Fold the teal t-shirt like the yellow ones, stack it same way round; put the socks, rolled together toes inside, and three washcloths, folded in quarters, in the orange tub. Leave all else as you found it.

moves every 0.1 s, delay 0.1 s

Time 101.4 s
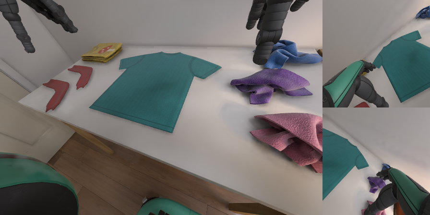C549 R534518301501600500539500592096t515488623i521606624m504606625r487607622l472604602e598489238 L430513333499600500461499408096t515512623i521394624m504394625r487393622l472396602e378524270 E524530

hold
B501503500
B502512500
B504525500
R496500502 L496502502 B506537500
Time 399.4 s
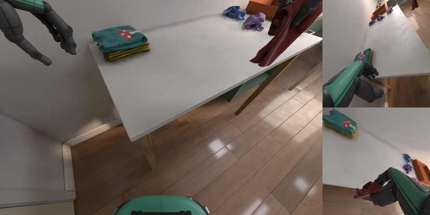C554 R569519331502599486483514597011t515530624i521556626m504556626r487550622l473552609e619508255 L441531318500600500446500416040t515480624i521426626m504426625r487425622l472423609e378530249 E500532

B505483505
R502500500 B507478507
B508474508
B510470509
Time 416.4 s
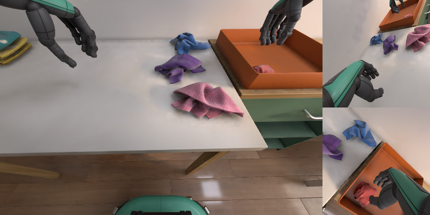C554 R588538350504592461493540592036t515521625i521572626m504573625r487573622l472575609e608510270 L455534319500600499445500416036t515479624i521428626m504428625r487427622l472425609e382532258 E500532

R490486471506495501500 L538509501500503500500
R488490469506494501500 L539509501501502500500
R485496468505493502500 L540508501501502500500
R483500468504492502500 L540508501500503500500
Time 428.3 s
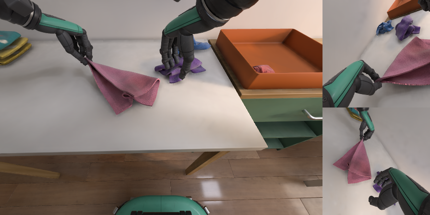C554 R508543318501600499443501582039t515520625i521574626m504574625r487574621l472577610e603510275 L436551345500600500447500415000t517462625i521447626m508448627r487452622l473451609e383538260 E500532

R489502502501500500500 L490500507
R495500501501500500500 L496499503500499501500
R499499500 L500499501
hold
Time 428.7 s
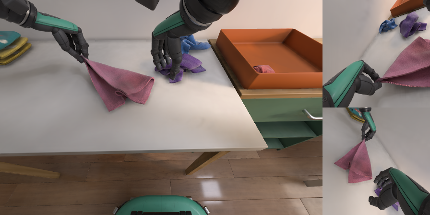C554 R503544319500600500443500582039t515520625i521574626m504574625r487574621l472577610e599510278 L432551348500600500448500415000t517462625i521447626m508448627r487452622l473451609e384538260 E500532

hold
hold
R496500498t500505500i500495500m500495500r500495500l500496500
R491500497t500509499i500496500m500498500l500495500
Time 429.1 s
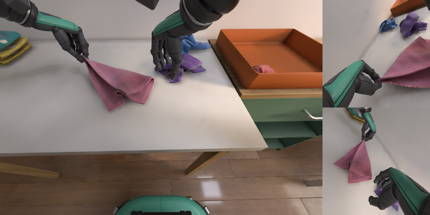C554 R503544319500600500443500582039t515520625i521574626m504574625r487574621l472577610e599510278 L432551349500600500448500415000t517462625i521447626m508448627r487452622l473451609e384538261 E500532

R486500496t500503500i500498500r500499500l500500499
R482500496500499500500t500504499i500497499m500499500r500499500l500498500
R479501495t500499500i500499500m500498500e485494508
R478502494501498500500t500499500 L500500500500500499500
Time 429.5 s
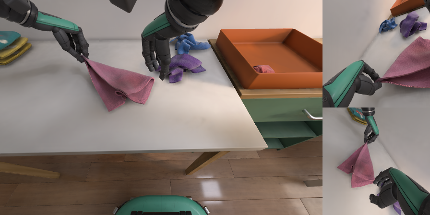C554 R496544318500600500442500582029t515526624i521569625m504571625r487571621l472574609e595509281 L432551349500600500448500415000t517462625i521447626m508448627r487452622l473451609e384538261 E500532

R476503493
R475505493500499500500
R474505494500499500500
R474505494500498500500
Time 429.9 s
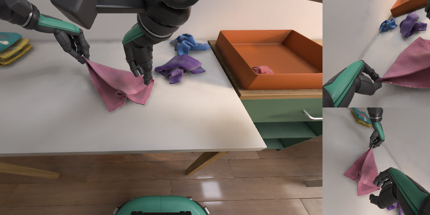C553 R486546315500600500441500580030t515525624i521569626m504570625r487570621l472572610e587508285 L432552349500600500448500415000t517462625i521447626m508448627r487452622l473451609e384538261 E500532

R473506494500498500500e478497508
R473507494500498500500e477496507 L500499499
R473508494500498500500
R473509494501498501500
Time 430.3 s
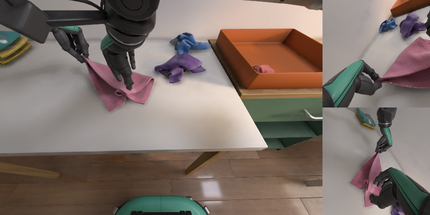C554 R476548313500600500438500579030t515525624i521569626m504570625r487570621l472572610e576506289 L432552349500600500448500415000t517462625i521447626m508448627r487452622l473451609e384538260 E500532

R474512494501498501500
R477515495500498500500
R483516497
R489517498500499500500
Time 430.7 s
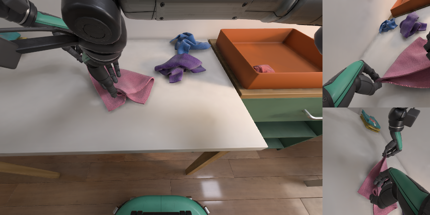C554 R464554310500600500436500577030t515525624i521569626m504570625r487570621l472572610e566507291 L432551348500600500448500415000t517462625i521447626m508448627r487452622l473451609e384538260 E500532

R493517498
R496516498e497503501
R499514499
R500511499
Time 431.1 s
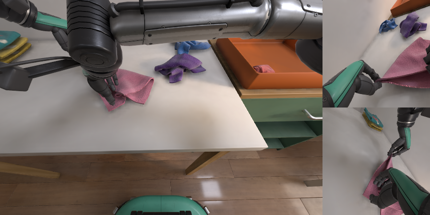C554 R461561310500600500435500576030t515525624i521569626m504570625r487570621l472572610e563510292 L432551349500600500448500415000t517462625i521447626m508448627r487452622l473451609e384538260 E500532

R500507500
R500503500
hold
hold
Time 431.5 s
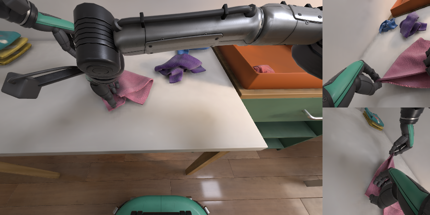C554 R461564310500600500435500576030t515525624i521569626m504570625r487570621l472572610e563511293 L432552349501600500448500415000t517462625i521447626m508448627r487452622l473451609e384538260 E500532

hold
Rr501500500
R500501500
R500502500
R500502500
R500502500
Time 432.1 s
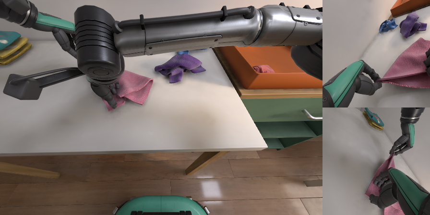C554 R461565310500600500435500576030t515525624i521569626m504570625r488570621l472572610e563512293 L432552349500600500448500415000t517462625i521447626m508448627r487452622l473451609e384538260 E500532

Rr499499501
hold
R500502499
hold
R501502500500500500500
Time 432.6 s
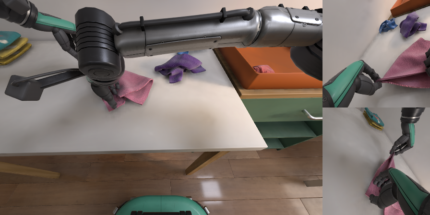C554 R461565310500600500435500576030t515525624i521569625m504570625r487569622l472572610e563512293 L432552349500600500448500415000t517462625i521447626m508448627r487452622l473451609e384538260 E500532

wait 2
R500502500t500503500i500496500m500497500r500495499l500497500
Rt500504500i500495500m500495500r500494499l500495500
R500502500t500504500i500494500r500494500
R500502500t500504500i500494500m500495500r500495500l500494500
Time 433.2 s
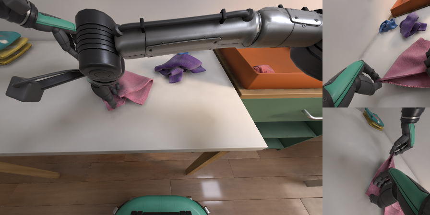C554 R461565310500600501435499576025t515526624i521567626m504567625r487567622l472569610e563512293 L432552349500600500448500415000t517462625i521447626m508448627r487452622l473451609e384538260 E500532

R500503500t500504500i500494500m500495500r500495500l501494500
R500503500t500504500i500494500m500495500r500494499l501494500
R500502500t500504500i500493499m500495500r500494500l500494499
R500503500t500504500i500493499m500495500r500494500l500494499
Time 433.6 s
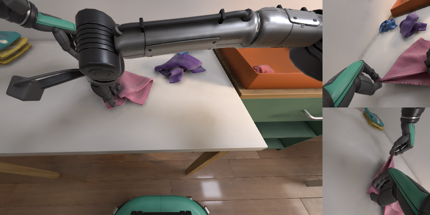C554 R460565310500600501435499576015t515531624i521561626m504561625r487563622l473563610e562512293 L432552349500600500448500415000t517462625i521447626m508448627r487452622l473451609e384538260 E500532

R500503500t500504500i500493500m500495500r500494500l500494500
Rt500505500m500495500r501493499l500495500
Rt500505500i500493499m500495500r501492499l500495500
Rt500505500i500492498m500495500r500498499l500494500
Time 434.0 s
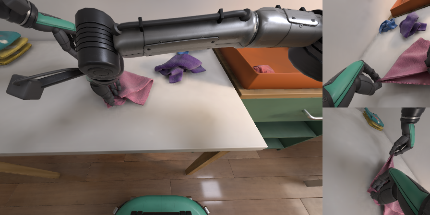C554 R460565311500600501435499576006t515535625i521555626m504556626r487558623l472556609e562512293 L432552349501600500448500415000t517462625i521447626m508448627r487452622l473451609e384538260 E500532

Rt500506500m500494500l500495500
Rt499507499i500497499m500494499r500500499
Rt500505499i499496499m500498499
R501503499t501519494i499488496m500494497r501498499
